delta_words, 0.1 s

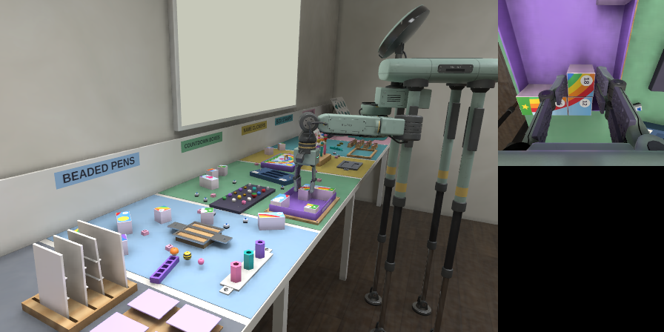R 215 406 1215, 0 100 0, -88 0 48, 44. Base. Camera 460, 0 26 97, 100 -1 0

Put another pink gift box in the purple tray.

R right 1 up 18 away 7 cw 1 B500500500
